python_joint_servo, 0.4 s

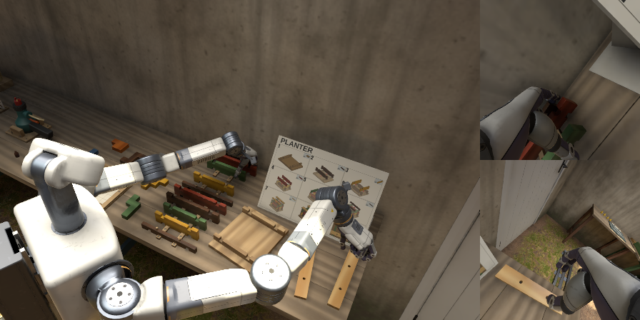R joints 88 27 -81 46 46 -90 83, 748 -363 996, 0 1 -100, 41 -91 0, 54, tips 15 12 124, 24 81 125, 6 81 125, -10 40 66, -22 39 59. L joints 67 12 -41 41 21 -68 25, 790 240 884, -5 13 -99, -99 -16 3, 96, tips 15 12 123, 23 -106 124, 6 -106 125, -10 -40 66, -21 -39 60. Torso joints 675. Base. Camera -14 -735 1994, 47 60 -64, 80 -60 2
right.servo_j([1.535, 0.468, -1.409, 0.809, 0.808, -1.579, 1.453])
right.gripper.move(0.054)
right.move_thumb(0.015, 0.012, 0.124)
right.move_index(0.024, 0.081, 0.125)
right.move_middle(0.006, 0.081, 0.125)
right.move_ring(-0.010, 0.040, 0.066)
right.move_little(-0.022, 0.039, 0.059)
left.servo_j([1.164, 0.218, -0.724, 0.722, 0.371, -1.188, 0.430])
left.gripper.move(0.096)
left.move_thumb(0.015, 0.012, 0.123)
left.move_index(0.023, -0.106, 0.124)
left.move_middle(0.006, -0.106, 0.125)
left.move_ring(-0.010, -0.040, 0.066)
left.move_little(-0.021, -0.039, 0.060)
torso.move(0.675)
base.move(0.000, 0.000, 0.000)

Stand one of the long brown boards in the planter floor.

right.servo_j([1.536, 0.467, -1.409, 0.808, 0.808, -1.580, 1.452])
right.move_little(-0.021, 0.040, 0.059)
left.servo_j([1.091, 0.354, -0.689, 0.886, 0.418, -1.231, 0.389])
left.move_middle(0.005, -0.106, 0.125)
left.move_little(-0.021, -0.039, 0.059)
